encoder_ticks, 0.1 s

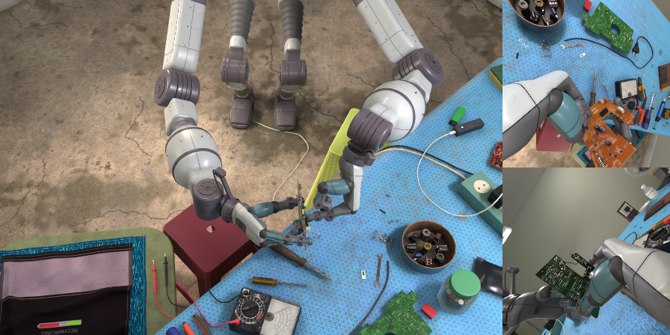R joints 98 7 -32 54 118 -40 4, 1032 124 130, -15 99 3, 98 14 16, 72, tips 19 -8 153, 22 117 156, 7 51 138. L joints 106 34 -43 82 64 -80 130, 1006 150 120, 39 -83 -40, -27 -51 82, 0, tips 30 -54 100, 26 -60 154, 8 -55 93. Torso joints 168. Camera 1746 44 1397, -56 -3 -83, -6 100 0
3159,2130,1679,2662,3387,1590,2092,72,19,-8,153,22,117,156,7,51,138,3258,2432,1563,2976,2781,1136,3523,0,30,-54,100,26,-60,154,8,-55,93,168

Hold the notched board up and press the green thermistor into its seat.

3158,2130,1679,2663,3387,1591,2093,57,22,25,157,23,86,157,7,52,138,3256,2431,1566,2973,2786,1137,3520,0,30,-55,100,26,-59,153,8,-54,93,168
